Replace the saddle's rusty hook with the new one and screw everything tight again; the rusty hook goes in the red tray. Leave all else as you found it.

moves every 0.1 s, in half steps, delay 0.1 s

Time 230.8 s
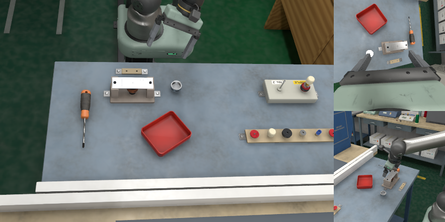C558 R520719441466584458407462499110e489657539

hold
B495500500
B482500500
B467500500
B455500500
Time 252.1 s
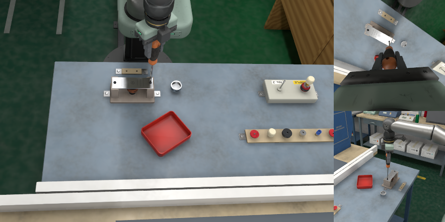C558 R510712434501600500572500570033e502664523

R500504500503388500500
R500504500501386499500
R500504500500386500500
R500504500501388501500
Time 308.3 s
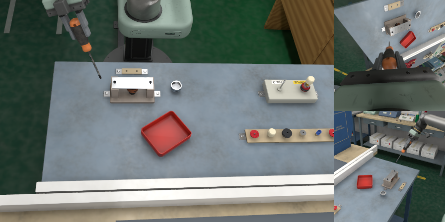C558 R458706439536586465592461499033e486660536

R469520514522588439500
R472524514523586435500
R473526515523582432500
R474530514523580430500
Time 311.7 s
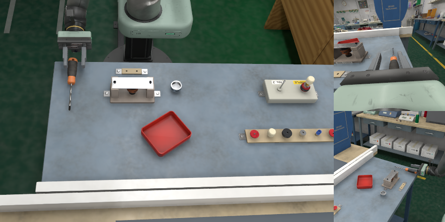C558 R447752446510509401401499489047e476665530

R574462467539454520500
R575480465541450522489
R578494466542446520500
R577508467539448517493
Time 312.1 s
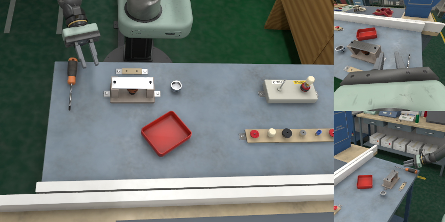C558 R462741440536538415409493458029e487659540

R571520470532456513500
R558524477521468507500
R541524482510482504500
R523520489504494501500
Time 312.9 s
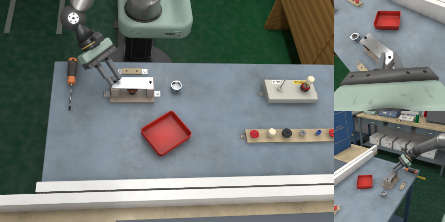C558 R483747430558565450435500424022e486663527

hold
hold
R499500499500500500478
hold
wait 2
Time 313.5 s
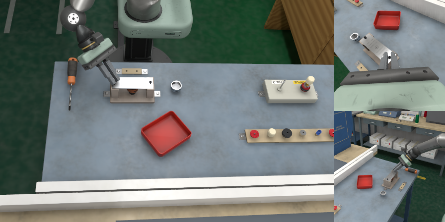C558 R483747430558565450435500424008e486663527

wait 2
R500496500
R500492500
R500486500
R501484504
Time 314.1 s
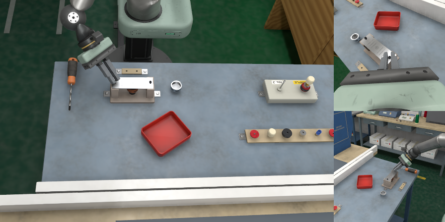C558 R483746430558565450435500424008e487663528

R511486528
R519492554
R525506574
R527526580
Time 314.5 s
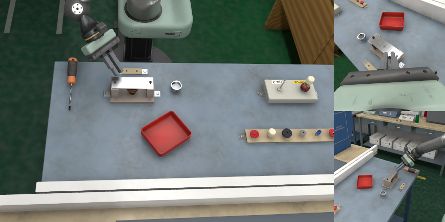C558 R486744438558565450435500424008e489660534

R526544572
R521554555
R512550535
R505540520
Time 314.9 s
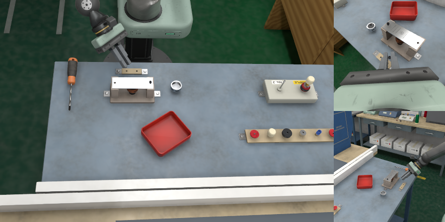C558 R491754452558564450435500424008e492658542

R503528509
R503520503
R501512501
R500506500
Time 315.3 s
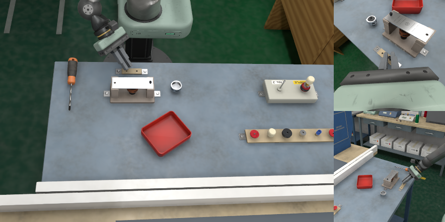C558 R492759454558565450435500424008e491659540

hold
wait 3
R497502500
hold
R499504501
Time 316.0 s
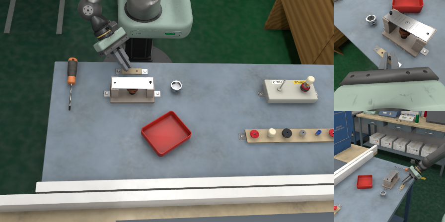C558 R492760454558565450435500424008e491659539

R499506501
R499508501
R500508500
R500508500
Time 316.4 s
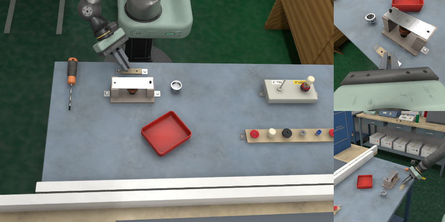C558 R491761454558565450435500424008e490659538

hold
hold
hold
R500500500500500500514
hold
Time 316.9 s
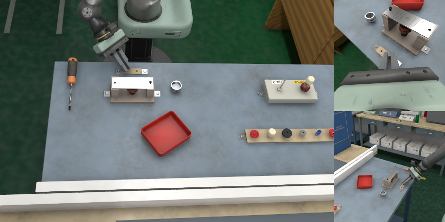C558 R491762454558565450435500424008e490659538

hold
hold
R500496500
R500492500
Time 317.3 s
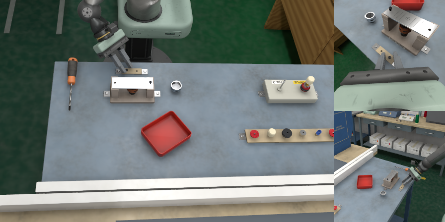C558 R491762454558565450435500424022e490659538

R504470496
R511436486
R523420475
R537426461
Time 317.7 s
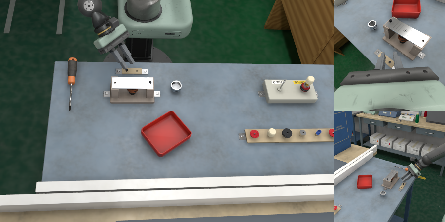C558 R493752452558565450435500424022e492658542

R552444447
R559466437
R557492436500500500500
R550512445
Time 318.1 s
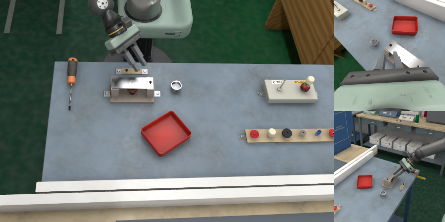C558 R503742442558565451435500424022e496657544

R537522461
R523522478
R511516489
R504510496
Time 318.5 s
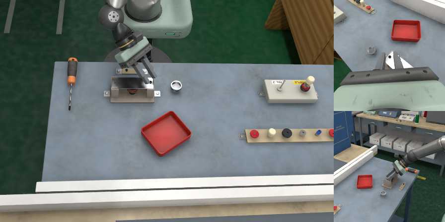C558 R512746433558565451435500424022e495659536

R501506499
R500502500
hold
hold
R500500500500500500478
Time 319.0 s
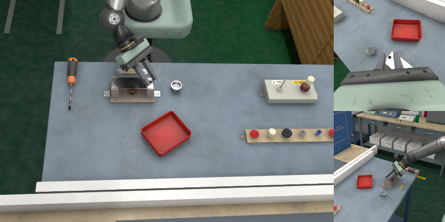C558 R512747432558565451435500424022e495660535

hold
hold
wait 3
R500496500
R500492500
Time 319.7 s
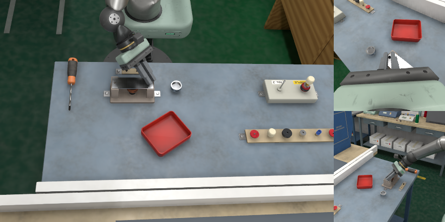C558 R512747432558565450435500424008e495660535

R500486500
R499484504
R487486527
R473492552
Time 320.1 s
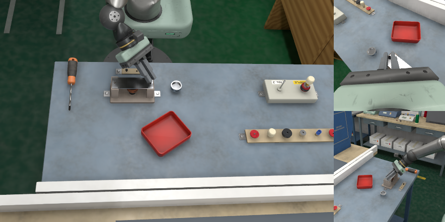C558 R512745433558565450435500424008e496659537

R464508569
R464528575
R468544568
R475552552
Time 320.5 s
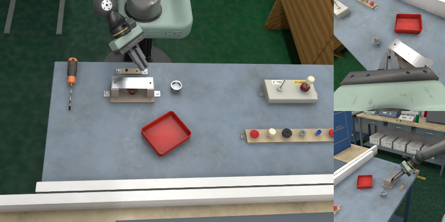C558 R505746446558565450435500424008e496657546

R483550531
R491540517
R496530507
R499520501
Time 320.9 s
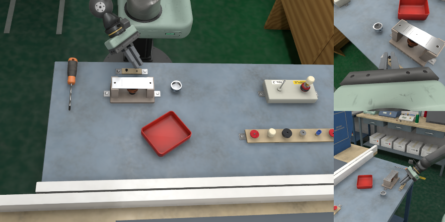C558 R501757455558565450435500424008e495657544

R500512500
R501506501
hold
R500500500
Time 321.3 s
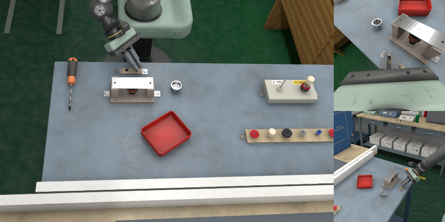C558 R501760455558565450435500424008e494658542

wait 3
R497502500
hold
R497504500
R499506501
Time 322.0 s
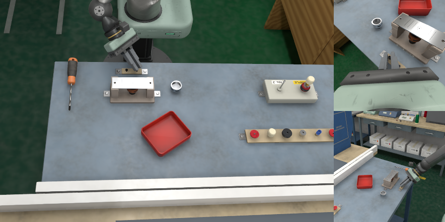C558 R500760455558565450435500424008e494658542

R499508501
R500508500
R500506500
R500504500
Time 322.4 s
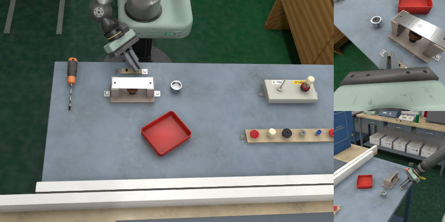C558 R500762455558565450435500424008e493658541

hold
hold
hold
R500500500500500500514
hold
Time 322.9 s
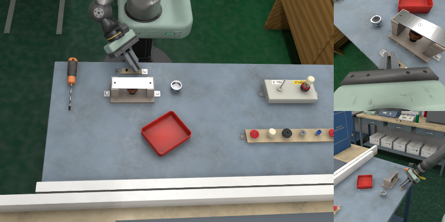C558 R500762455558565450435500424008e493658540

hold
hold
R500494500
R500482497
R500462492501498504500
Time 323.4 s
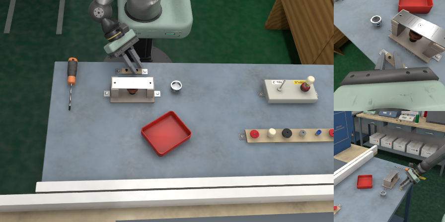C558 R500762455558565450435500424022e493658541

R499440484504494513500
R497432475507486527506
R496438465511476543500
R493452459514466554514
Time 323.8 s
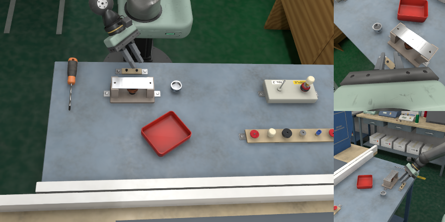C558 R500750452553572456439496421028e496657547

R491468459518456561500
R489486457521448561511
R489500455523444558500
R488512456523448550503
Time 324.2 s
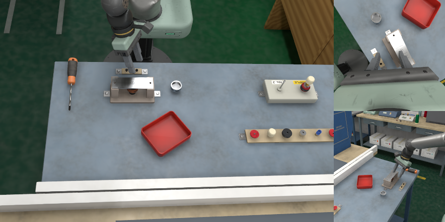C558 R498742444530592476467487407053e498658539

R492526457519460537500
R495532469514474523500
R497530480507488510500
R499524490
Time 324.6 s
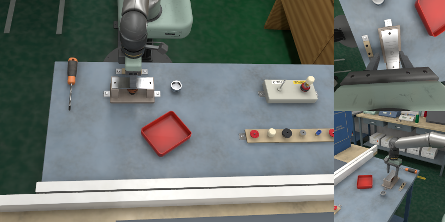C558 R496747434501600499506499400056e499664521

R499514496500500500500
R500506500
hold
hold
